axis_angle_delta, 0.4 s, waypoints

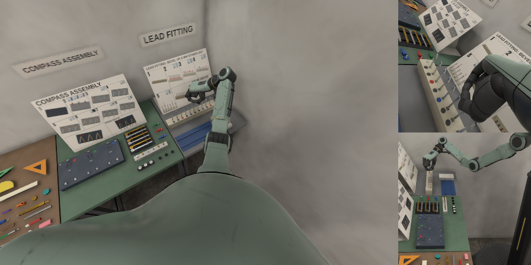R 707 209 913, -2 23 -97, 7 97 23, 0, tips 22 50 128, 26 63 129, 8 54 76, -13 51 67. Base. Head 14 56. Camera 99 18 1531, 54 14 -83, 25 -97 0

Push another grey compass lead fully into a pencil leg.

position: 0.0 -0.2 -0.7; rotation: -0.03 -0.93 -0.36 0.4; gripper: 0.0; thumb: 0.3 2.1 -1.4; index: 0.4 -2.0 -1.4; middle: 0.0 0.0 0.0; ring: 0.0 0.0 0.0
base: 0.0 0.0 0.0
head: -0.2 0.0
